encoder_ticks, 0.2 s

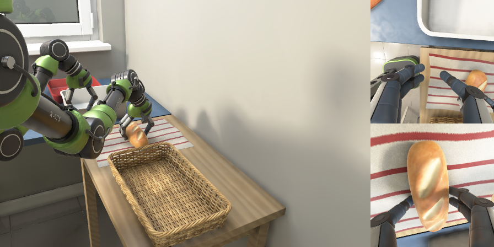R joints -41 41 60 -22 -75 -121, 603 213 826, -7 20 -98, -97 22 12, 63, tips 0 -41 145, 12 38 146, -12 40 146. L joints 27 8 129 25 -102 154, 467 366 911, 0 0 -100, 98 -21 0, 30, tips 0 24 146, 12 -23 147, -12 -23 147. Torso joints 537. Base. Camera 42 -697 1389, 60 67 -43, 76 -65 5
1585,2518,2735,1797,1196,666,63,0,-41,145,12,38,146,-12,40,146,2354,2139,3511,2329,887,3796,30,0,24,146,12,-23,147,-12,-23,147,537,0,0,2048

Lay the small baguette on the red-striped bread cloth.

1585,2519,2732,1796,1197,666,48,0,-37,145,12,34,146,-12,36,146,2354,2139,3511,2330,887,3796,30,0,24,146,12,-23,147,-12,-23,147,537,0,0,2048
